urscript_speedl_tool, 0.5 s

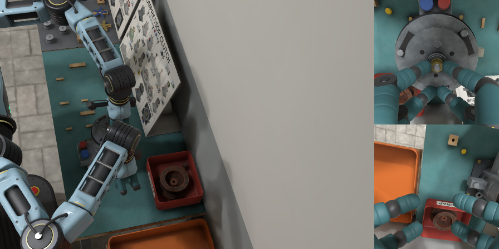R -10 1317 686, 0 100 0, -43 0 90, 32, tips 19 -24 109, 19 24 109, -19 24 110, -19 -24 109. L -33 1351 891, 0 100 0, -22 0 97, 12, tips 19 14 132, 19 -14 131, -19 -7 131, -19 7 131. Base. Camera 1553, 11 82 55, 99 -13 0

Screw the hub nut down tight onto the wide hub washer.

speedl(in_tool([0.000, 0.000, 0.000, 0.00, 0.00, 0.00]), a=5) # right
rq_move(181) # right
set_thumb([0.000, 0.000, 0.000]) # right
set_index([0.000, 0.000, 0.000]) # right
set_middle([0.000, 0.000, 0.000]) # right
set_ring([0.000, 0.000, 0.000]) # right
speedl(in_tool([0.001, -0.008, -0.001, 0.01, 0.00, 0.51]), a=5) # left
rq_move(255) # left
set_thumb([0.000, -0.030, -0.016]) # left
set_index([0.000, 0.048, -0.027]) # left
set_middle([0.000, 0.048, -0.027]) # left
set_ring([0.000, -0.048, -0.027]) # left
set_base([0.000, 0.000, 0.000])
